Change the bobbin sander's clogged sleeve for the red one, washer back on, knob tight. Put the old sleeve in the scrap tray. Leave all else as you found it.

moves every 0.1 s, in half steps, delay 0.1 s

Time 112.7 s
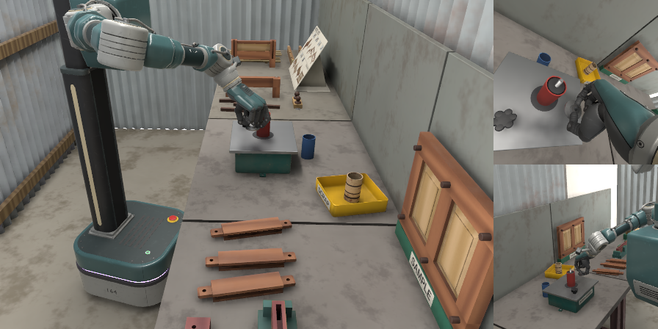C529 R506622533500600500593500464006t518531607i519561608m506544563r490541557l478541551e435550478

R535440559
R530466552
R520496535
R510518520
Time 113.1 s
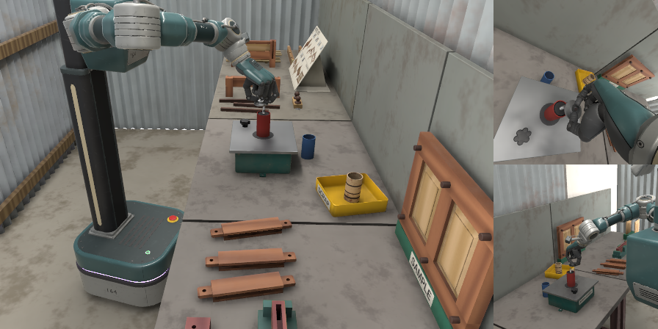C529 R513611543500600500593500464007t518531607i519561608m506545563r490542556l478541551e443545485

R503518508
hold
hold
hold
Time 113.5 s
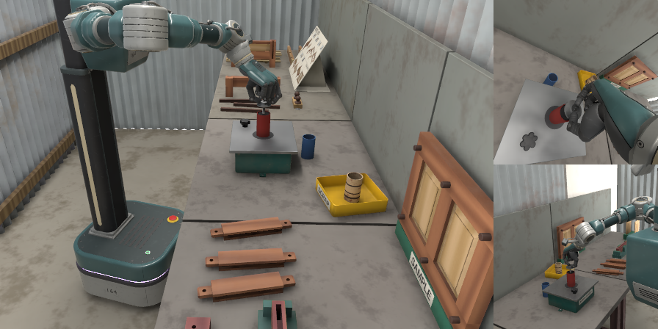C529 R513614545500600500593500464007t518531607i519561608m506545563r490542556l478541551e445546486

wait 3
R498500501
hold
R498504504
R498506504
R498508504
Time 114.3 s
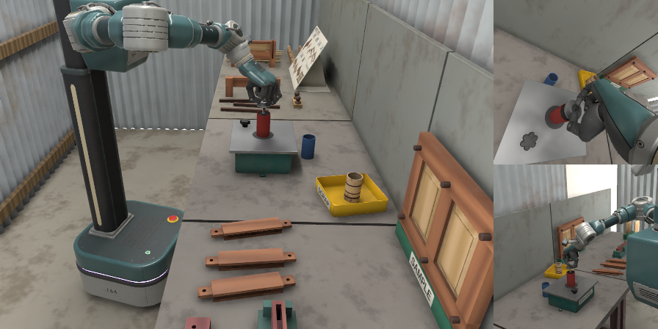C529 R513615545500600500593500464007t518531607i519561608m506545563r490542556l478541551e445547486

R498508501
R498510501
R498512501
R500498503500500500500
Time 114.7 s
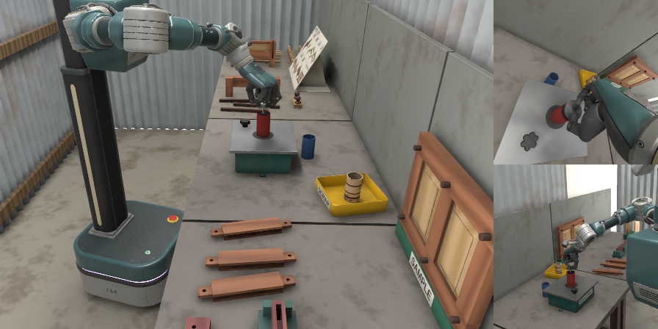C529 R513616545501600500593499464007t518531607i519561608m506545563r490542556l478541551e445548486

R498498501
hold
R497498502
hold
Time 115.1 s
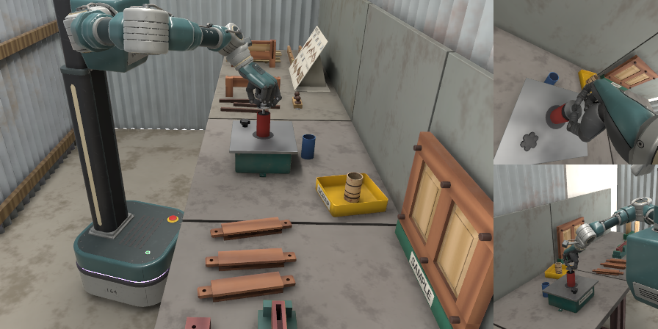C529 R513616545500600500593500464007t518531607i519561608m506545563r490542556l478541551e445548486

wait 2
R498502504
R498506504
R498510501
R498510501
R498510504
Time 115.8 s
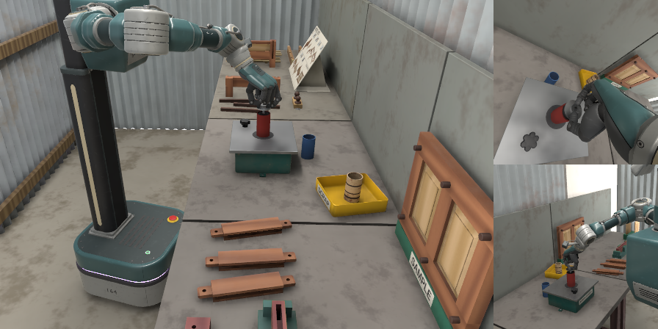C529 R513617545500600500593500464007t518531607i518561609m506545563r490542556l478541551e445548486

R498510504
R498512504
R500512503
R500510503
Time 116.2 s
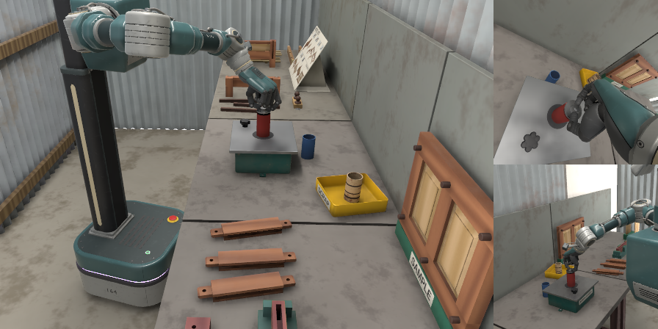C529 R513620545500600500593500464007t518531607i518561609m506545563r490542556l478541551e445550486

R498510501
hold
R497506502
hold
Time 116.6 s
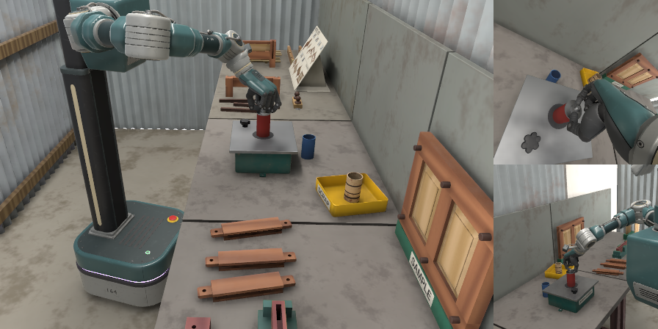C529 R514621545501600500593499464007t518531607i519561608m506545563r490542556l478541551e445551486

hold
R500498503500500500500
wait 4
R498500501t500503498i501495497
Rt500501500i500499500
Rt500499500i500501500
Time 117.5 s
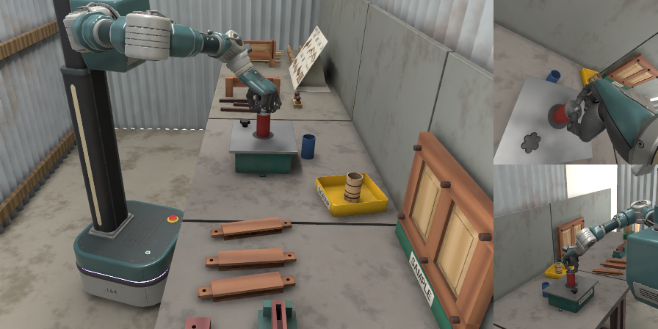C529 R514621545501600500593499464008t518531607i518562609m506545563r490542556l478541551e445551486

Rt500498500i500502500
Rt500497500i500502500
Rt500497501i500503500
Rt499493501i499508500m500499504r500499502l500499502
Rt499496499i498509499m500499506r500498506l501498505
Rt499497500i498507499m500500506l500499504
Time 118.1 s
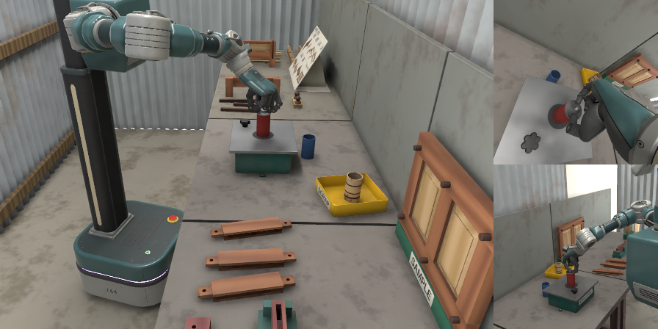C529 R514621545501600500593499464016t518525607i518568608m506545565r490541557l478541552e445551485

Rt500499499i499502499m500500506
R498494504t499500500i500498500m500499505r500500502l500500502
R498480504498500501500m500499504r500500502
R498468504t500501500
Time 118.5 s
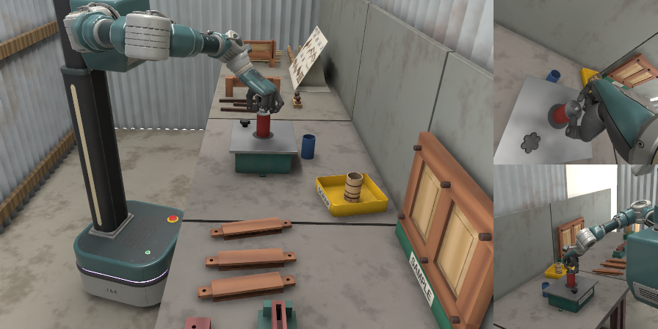C529 R513620545501600500593499464018t517524606i517571607m506544572r490540563l478540556e445550486

R497464502m500500501r500500502l501500502
R497472502m500500501r500500502
R498484501r500500502
Rl500500501
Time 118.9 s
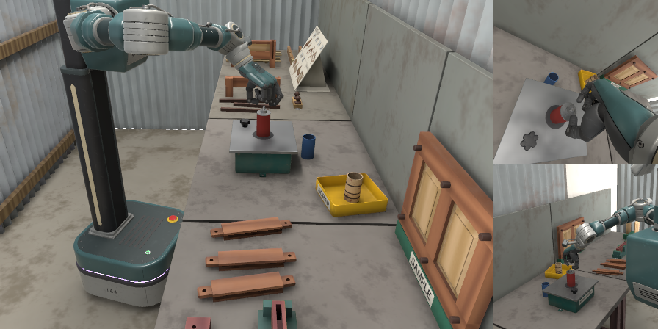C529 R513614545500600500593500464017t517525606i517570608m506543574r490540565l479540558e445548485

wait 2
Rt500499501i500500502
Rt501495508i499507510
Rt502482516i498520516
Rt501471516i499527514
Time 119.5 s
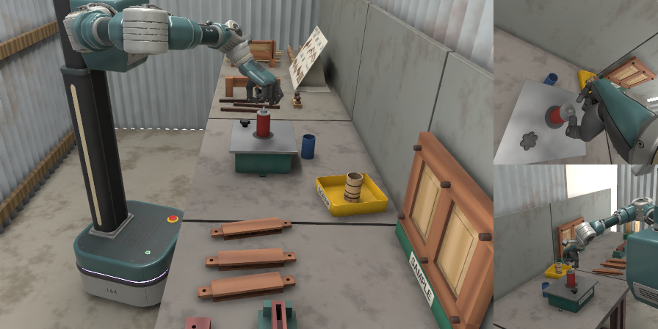C529 R513614545500600500593500464022t518522612i516575615m506543574r490540566l478540559e445548485

Rt500470508i500526505
Rt498482501l501499501
Rt497491498
Ri500502500
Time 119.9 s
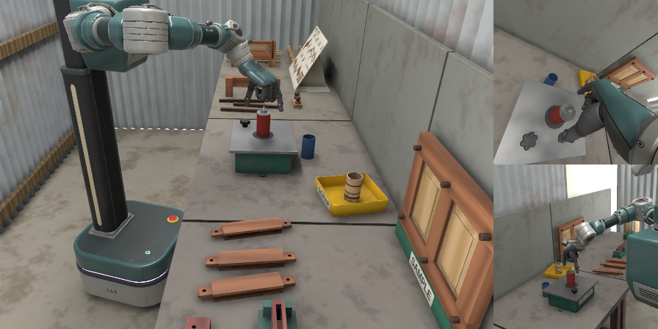C529 R513614545500600500593500464069t518490624i515604624m506543574r490540566l479539559e445548485

Ri500501500
hold
hold
hold
R498490504500492500500t500505501i500499500
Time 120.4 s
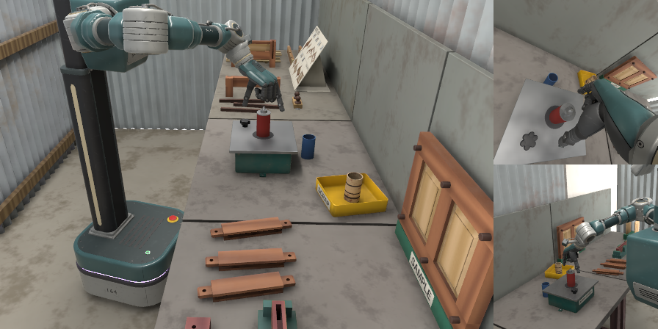C529 R513614545500600500593500464072t516488623i515605624m506543574r490540566l479539560e445548485

R496484505500482500500t500512502i500494502
R493482508500470500500t500517501i500489501
R489488511500464500500t499514500i499485501e477492483
R487494515500460500500t499511500
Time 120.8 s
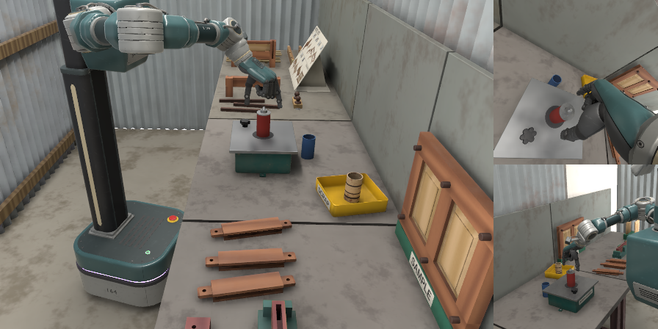C529 R512611546500600500598500481049t516504624i515593626m506543574r490540566l479539560e441547483

R485500519500460500500t500511500i500490500
R485504519500460500500t500509500i500489500
R486506518500460500500i500489500
R485506517500460500500t500503500i500496500
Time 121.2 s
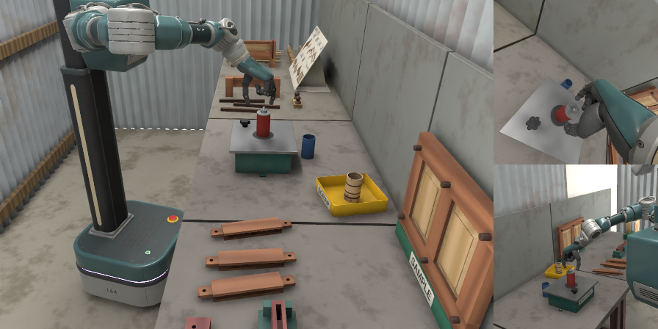C529 R509612549500600500600500509032t515515624i515580626m506543574r490540566l479539560e437547480

R485506517500460500500t500502500i500496500
R485506519500458500500t500498500i500498500e484498489
R486506518500458500500t500503499i501493499m500500499r500500499l500500499
R487506515500460500500t500501500i500499500m500501500r501500500l500501500
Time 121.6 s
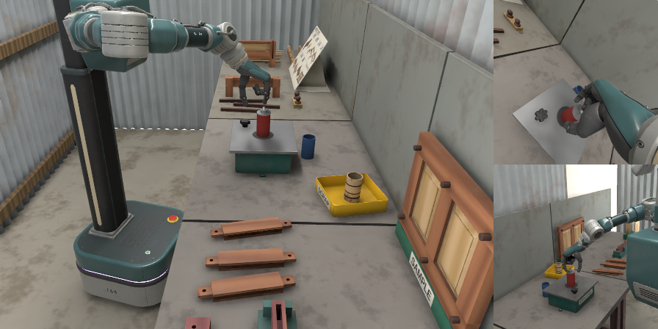C529 R507613552500600500593500537029t515515624i515575625m506543574r490540566l479539560e435548478

R487506515500460500500t500504500i500496500m500500499r500501500
R485508517500460500500t500501500i500502500m500500501r500500501
R486508518500460500500
R485510517500460500500t500499500l500499500
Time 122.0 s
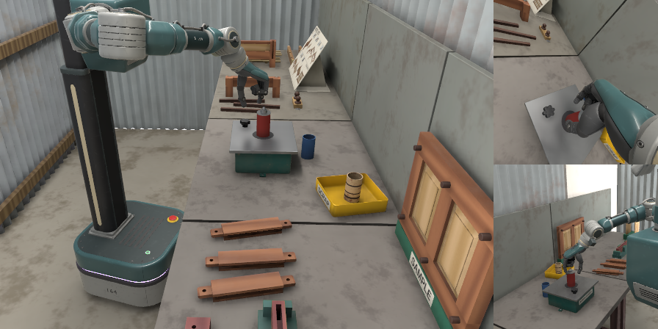C529 R504615555500600500581500558025t515518624i515574625m506544574r490540566l479540560e434549477

R487510515500460500500
R487512515498460501500
R487514515498458501500
R488514514500458500500e512522506
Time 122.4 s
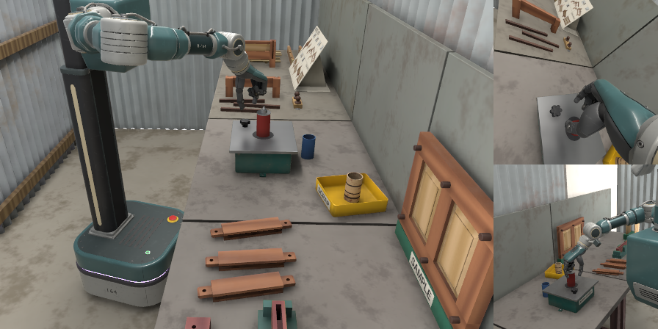C529 R502617558500600500559500580027t515518624i515576625m506544575r490540567l479539560e435553477

R490516513500458500500e511522504
R491516512499460498500
R491518512499460498500
R492518509500460500500
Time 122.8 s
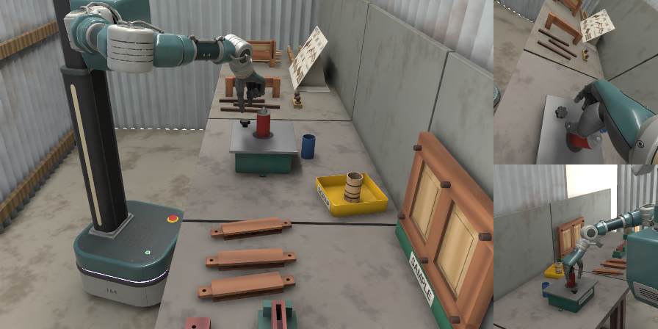C529 R500620560500600500538500593027t515518624i515576625m506544575r490540567l479539560e437556478

R495518506500460500500
R495518504500468500500
R497514502500478500500
R497508502500488500500
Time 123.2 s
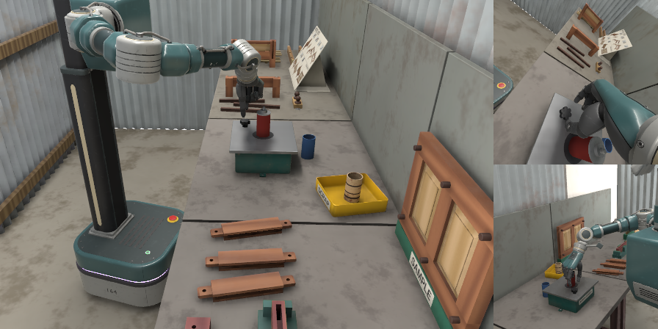C529 R499624561500600501513499599027t515518624i515576625m506544575r490540567l479539560e440562481

R500502503
hold
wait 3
R501504502500502500500
R502512503
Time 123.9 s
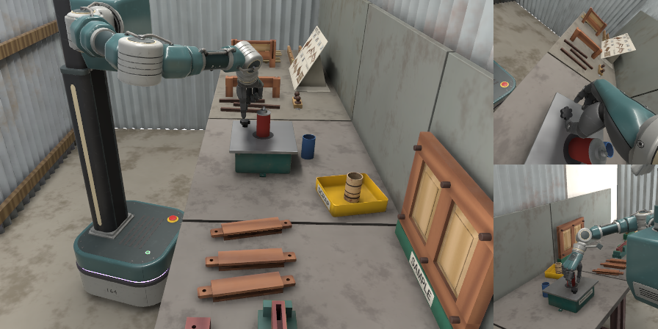C529 R499625561500600501511499599027t515518624i515576625m506544575r490540567l479539560e441563481

R501528504498504501500e506504505
R501540504497504500500
R500538503499504498500
R498530501
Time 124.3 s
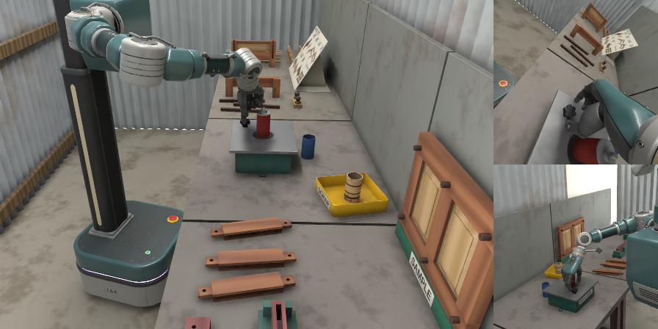C529 R500632561500600500514500599027t515518624i515576625m506544575r490540567l479539560e442565482

R498516501
hold
hold
hold
hold
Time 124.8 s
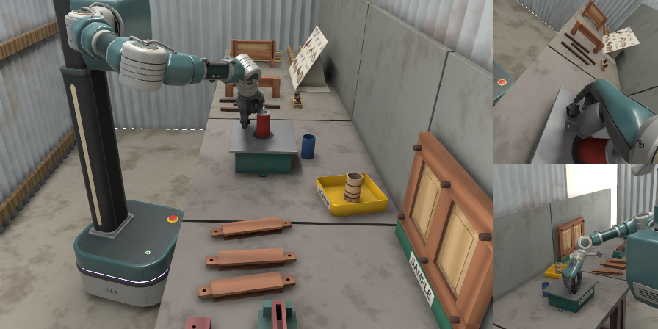C529 R500634561500600500514500599027t515518624i515576625m506544575r490540567l479539560e442566482

Rt500505500i500496500
hold
Ri500496500
Rt500504500i500496500
Ri500496500
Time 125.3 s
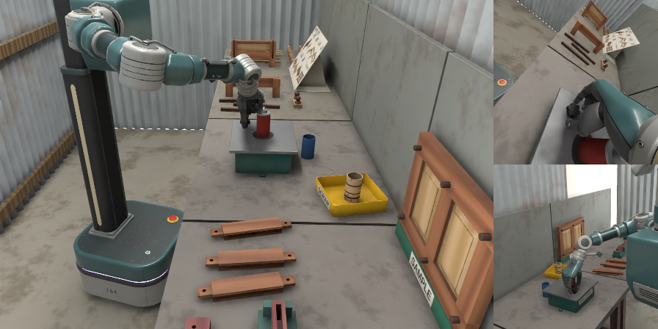C529 R500634561500600500514500599020t515523624i515571625m506544575r490540567l479539560e442566482

Rt500503500i500496500
Rt500503500i500496500
Rt500504500i500496500
Ri500496500
Rt500502499i500498499m500500499r500500499
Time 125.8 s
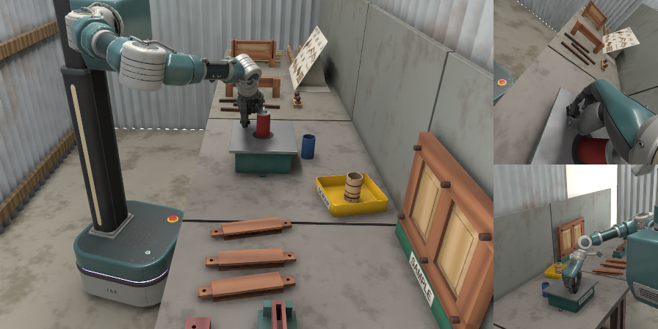C529 R500634561500600500514500599014t515526624i515567625m506544574r490540566l479539560e442566482

Rt500507498i500493498m500500498r500500498l500501498
Rt501512497i502488497m500500497r500500497l501500497
Rt501513497i502487497m500500497r500500497l501501497
Rt501514497m500500497r500500497l501501497
Ri501487496m500500497r500500497
Rt501511497i501489497m500500497r500500497l500500498
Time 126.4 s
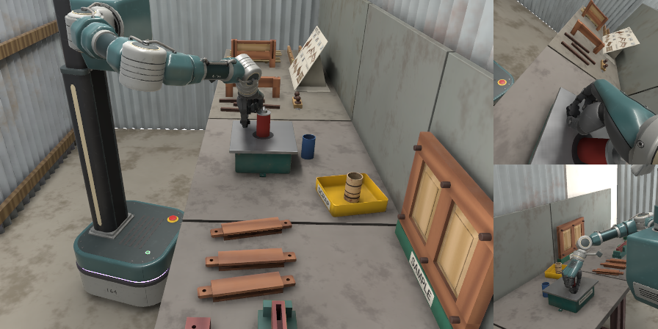C529 R500634561500600500514500599012t515528624i516565625m506544570r490540562l479540556e442566482

Rt500506499i500494499m500500497r500500497l500500498
R500498503m500500497l500500498
R500484503500496500500m500500497r500501498l500501498
R498470501500488500500i501493498
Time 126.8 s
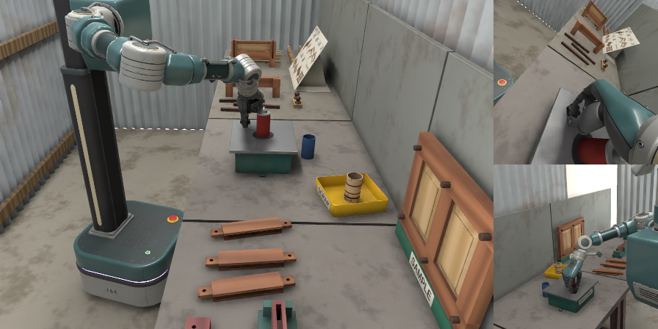C529 R500634561500600500514500599013t515527624i515566626m507544567r490540559l479540554e442566482

R500460500500476500500
R500460500500466500500m500501499r499501499
R504462499500460500500
R505464496498458501500
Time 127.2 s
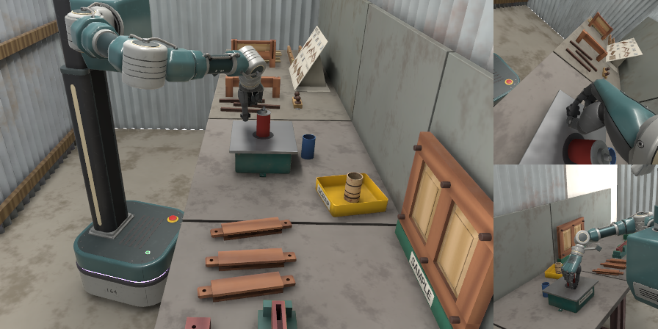C529 R500626561500600500496500600013t515527624i515565625m507544565r490541558l479541552e444565484

R505464494498458501500e530486525
R507464492498458501500
R508466491500458500500
R510466490500458500500
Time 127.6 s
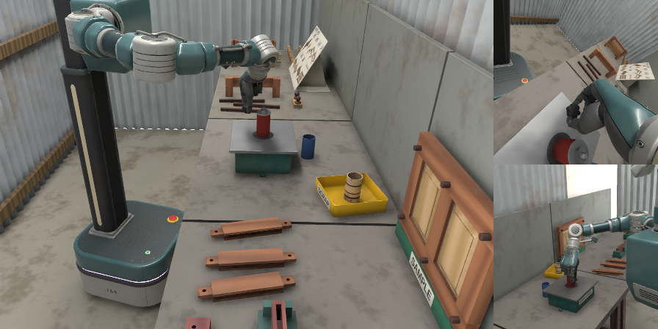C529 R502619559500600500467500594013t515527624i515565625m507545564r490541558l478541552e450563489

R510468487500458500500
R513468487498458501500
R515472486497458500500e531484537
R516472485497458500500t501509498i501492498r500501499e529478538
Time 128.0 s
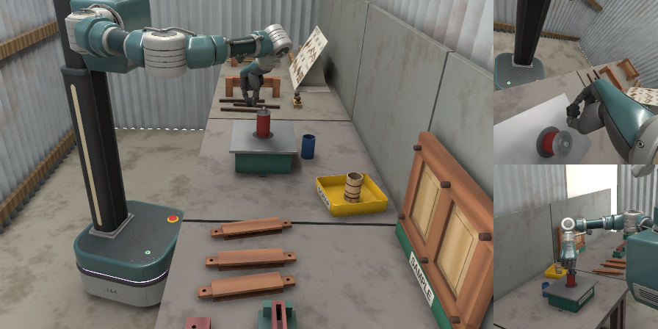C529 R504613556500600500441499581013t515527624i515565625m507545564r490541558l478541552e455561495

R515474483500458500500m500500499l500501499
R515476481500458500500
R517476479498458501500r500501499
R518476481497458500500t501509498m500500499
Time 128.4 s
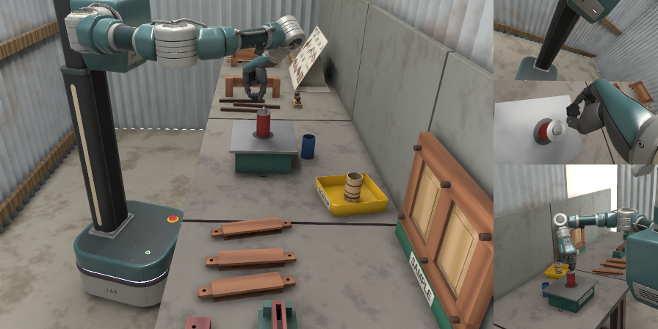C529 R508608552500600501420500560013t515527624i515565625m507545564r490542557l478542551e460558502

R518480481497458500500t501511497i501490497e526480543
R518486481500458500500t501512497i501489497e519468541
R518502481500458500500e517466542
R515516486499460498500t501511497i502489497e518478539
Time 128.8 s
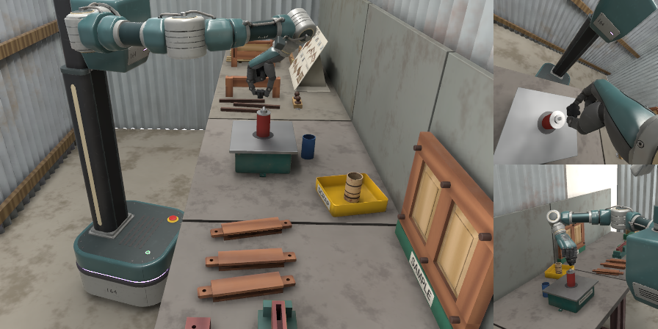C529 R512604547500600501406499534013t515527624i515565625m507545563r490543556l478542551e464552510

R507524492497468500500t501509498i502492498
R502522499497478500500t501506499i501494499
R500514500500488500500m500500501
R498504501
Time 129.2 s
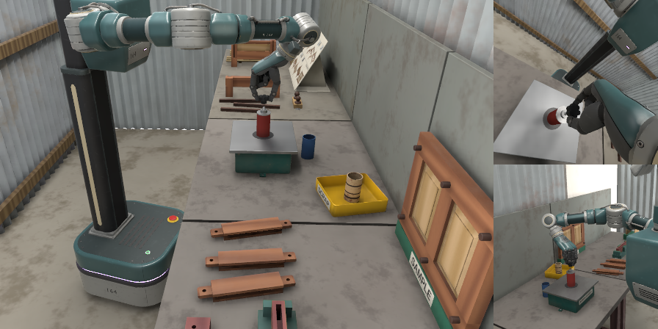C529 R514609545500600500401500515013t515527624i515566625m507545563r490543556l478542551e466552514

Ri501493498r500500501l501499501
hold
hold
hold
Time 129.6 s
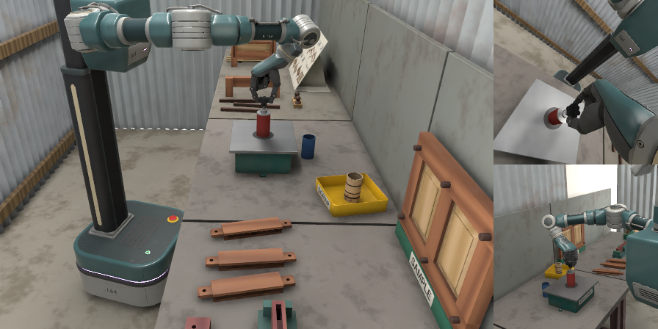C529 R514609545500600500401500514013t515527624i515566625m507545564r490543557l479541552e466552514

hold
R500500503
R498502501
R498504501
R498508501
R498510501
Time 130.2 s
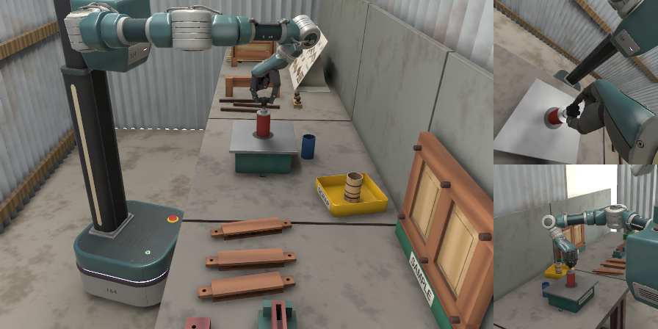C529 R514610545500600500401500514013t515527624i515566625m507545564r490543557l479541552e466553514

R498510501
R498510501
R500510503
R500512503
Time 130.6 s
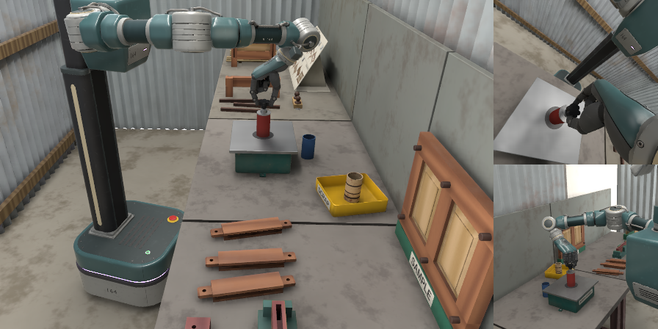C529 R514612545500600500401500514013t515527624i515566625m507545564r490543557l479541552e466554514

R498510501
R498500501t501508498i501492498
Rt501510498i501491498r500500499l500501499
hold
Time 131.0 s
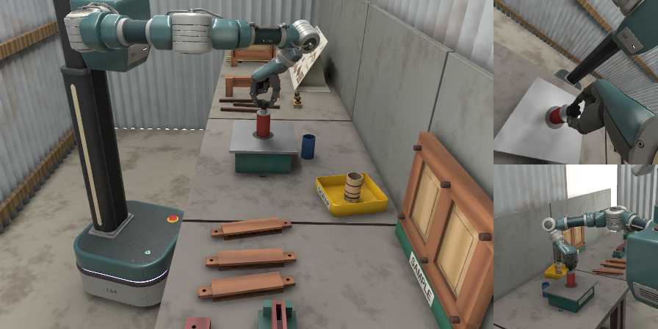C529 R514612545500600500401500514013t515527624i515566625m507545564r490543557l479541552e466555514

Rt501509498m500500499
Rr500501499
hold
Ri502490497
R498500501500514500500t501511497i502488497
R498500501500536500500t501513496i502486496
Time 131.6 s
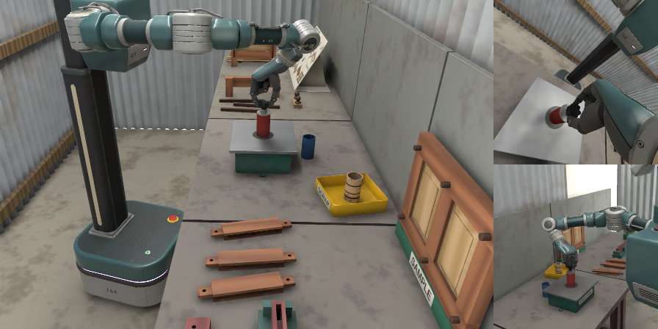C529 R514612545500600500401500514013t515528624i515566625m507545563r490543556l478542551e466555513

R498500501500566500500t501512497i501488497
R498500501499592498500t502513496i502487496e469508440
R498500501500610500500t502514496i502485496e452502421
R498500501502616499500
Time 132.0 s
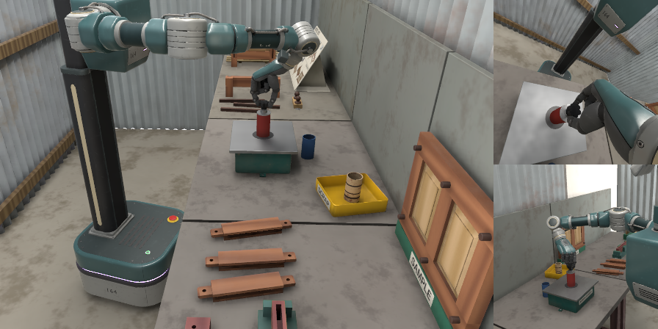C529 R514612545500600499420500560012t514528624i515566625m507545563r490543556l478542551e460556502

R498500501502618499500e426494408
R498500501502618499500
R498500501502618499500e421478424
R498500501502616499500
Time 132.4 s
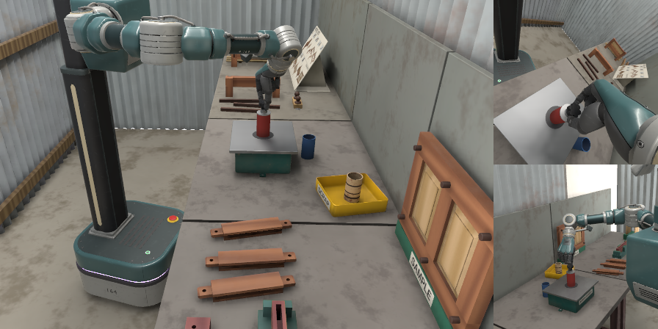C529 R514613545500600500488500599012t515528624i515566625m507545563r490543556l478542551e446554486

R498500501502608499500e436452456
R500500503502594499500
R500500503499582498500e472422499
R500500503499572498500t501511497i502487497
